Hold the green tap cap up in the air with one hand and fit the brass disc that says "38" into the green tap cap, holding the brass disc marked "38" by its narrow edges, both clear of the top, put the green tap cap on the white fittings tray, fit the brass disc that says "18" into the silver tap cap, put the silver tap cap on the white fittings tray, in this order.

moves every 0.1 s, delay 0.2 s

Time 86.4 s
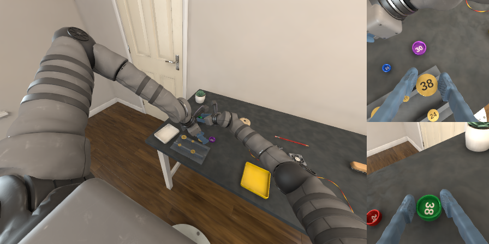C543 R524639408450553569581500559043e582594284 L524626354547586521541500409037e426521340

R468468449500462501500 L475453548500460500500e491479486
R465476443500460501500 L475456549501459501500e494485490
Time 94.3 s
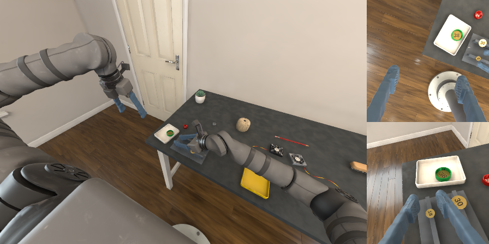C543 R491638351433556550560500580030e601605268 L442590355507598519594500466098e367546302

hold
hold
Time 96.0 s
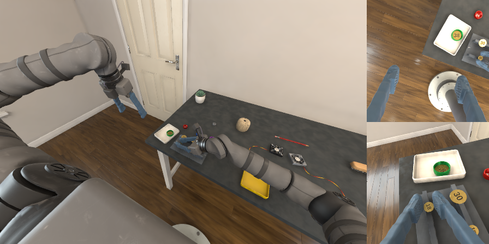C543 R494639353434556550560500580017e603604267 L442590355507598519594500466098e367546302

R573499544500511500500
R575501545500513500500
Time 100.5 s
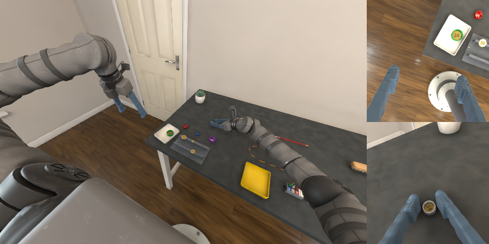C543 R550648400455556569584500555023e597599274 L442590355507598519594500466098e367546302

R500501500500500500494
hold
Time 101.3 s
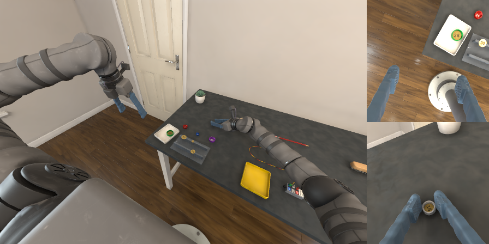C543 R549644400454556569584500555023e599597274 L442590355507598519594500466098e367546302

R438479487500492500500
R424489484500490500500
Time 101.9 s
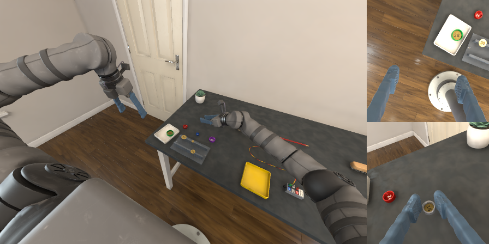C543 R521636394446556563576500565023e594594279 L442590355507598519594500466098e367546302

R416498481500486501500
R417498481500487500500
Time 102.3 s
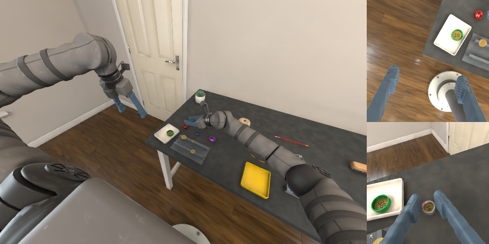C543 R496635389437556554566500575023e583595284 L442591355507598519594500466098e367546302

R428502484500495500500
R442511487
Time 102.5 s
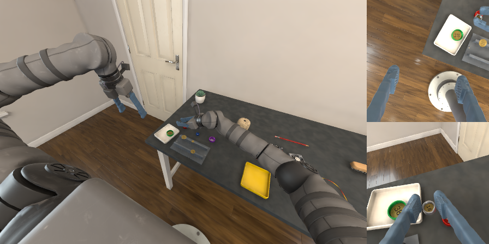C543 R486635387435556552562500578023e576594286 L442591355507598519594500466098e367546302

R456521490
R473527494
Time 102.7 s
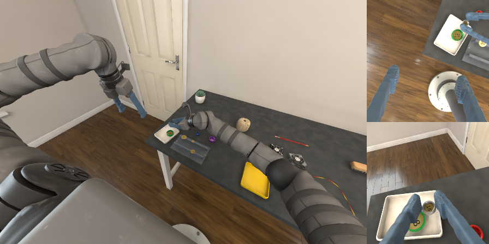C543 R475635384434556550560500580023e570594287 L442590355507598519594500466098e367546302

R486528497
R494524499
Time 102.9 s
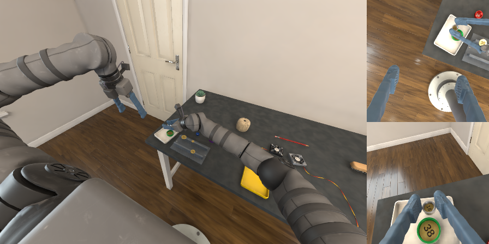C543 R467631387433556549559500581023e565589292 L441583359506598520595500468098e366538305

R498517499
R500510500
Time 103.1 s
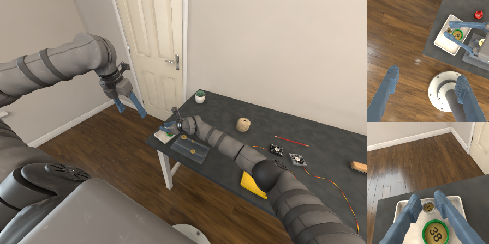C543 R466643382433556550560500580023e563598286 L442590355507598519594500466098e367546302

hold
R500502500
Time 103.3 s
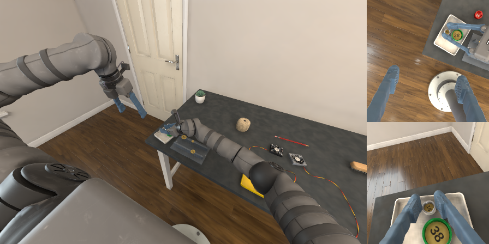C543 R466646382433556550560500580023e562599286 L442590355507598519594500466098e367546302

hold
hold
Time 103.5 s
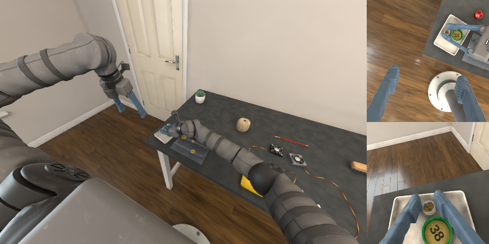C543 R466646382433556550560500580023e562600286 L442590355507598519594500466098e367546302

R500501500500500500510
R500501500500500500508
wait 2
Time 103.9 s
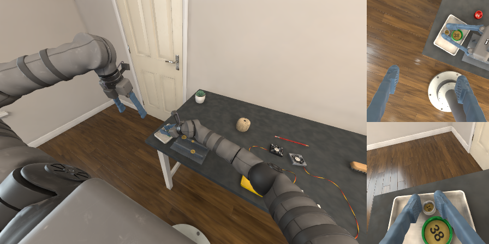C543 R466646382433556550560500580023e562600286 L442590355507598519594500466098e367546302

hold
R500499500
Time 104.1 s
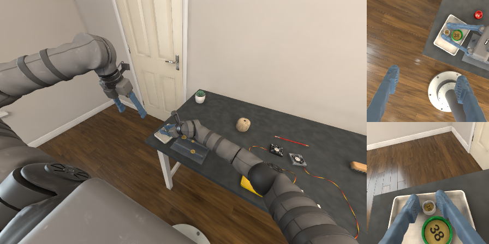C543 R466647382433556550560500580031e562600286 L442590355507598519594500466098e367546302

R500495500
R500488500
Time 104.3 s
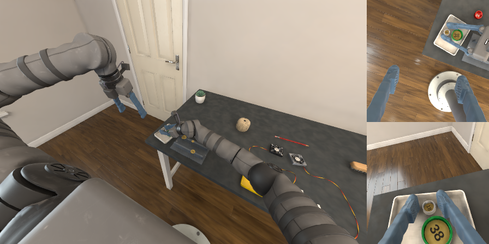C543 R466647382433556550560500580031e562600286 L442590355507598519594500466098e367546302

R501475500500500500513
R502457499
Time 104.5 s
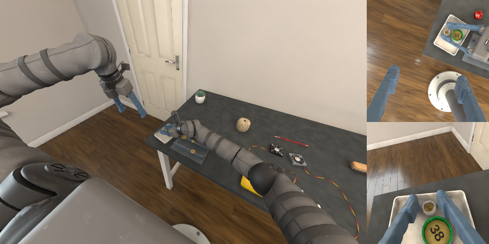C543 R466646382433556550560500580031e563599286 L442590355507598519594500466098e367546302

R507443495500500500540
R515433489500500500540
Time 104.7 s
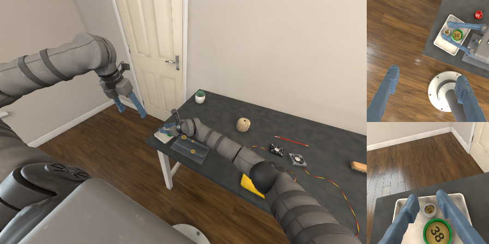C543 R466641382434556550560500580031e564597287 L442590355507598519594500466098e367546302

R521435484500500500540
R525443482500499500540
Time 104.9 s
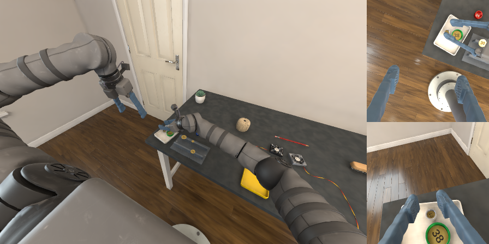C543 R468631381434556550560500580040e569592288 L442590355507598519594500466098e367546302

R522456483499499500534
R517468486
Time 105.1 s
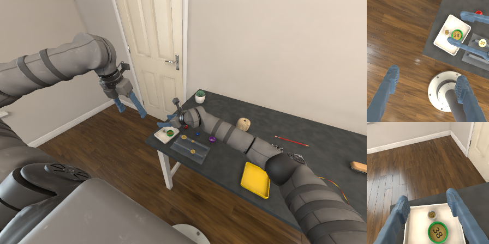C543 R472620378434556550560499580071e576588289 L442590355507598519594500466098e367546302

R511480490
hold
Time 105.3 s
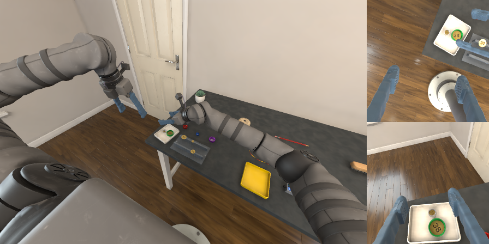C543 R475616376434556550560500580071e580585288 L442590355507598519594500466098e367546302

hold
hold
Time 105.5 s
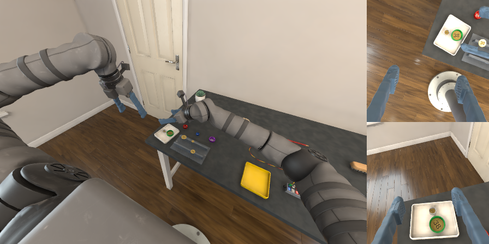C543 R476613375433556549560500580100e582583288 L442590355507598519594500466098e367546302

hold
hold
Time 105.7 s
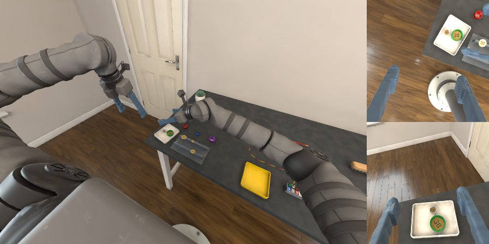C543 R476613375433556549560500580099e583583288 L442590355507598519594500466098e367546302

hold
hold
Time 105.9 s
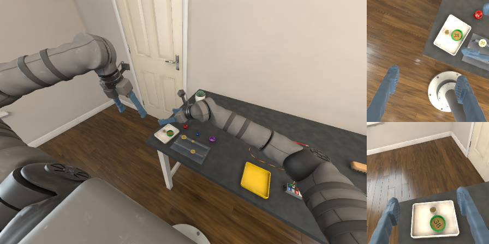C543 R476613375433556549560500580099e583583288 L442590355507598519594500466098e367546302

hold
hold
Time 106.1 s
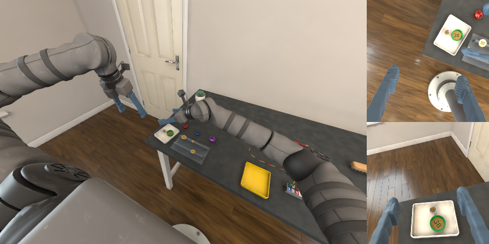C543 R476613375433556549560500580099e583583288 L442590355507598519594500466098e367546302

hold
hold
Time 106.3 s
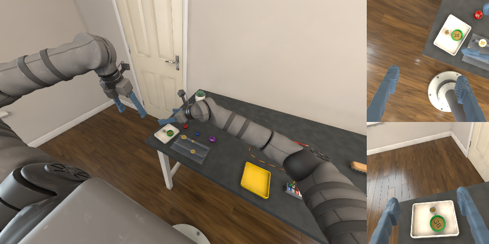C543 R476613375433556549560500580099e583583288 L442590355507598519594500466098e367546302

done
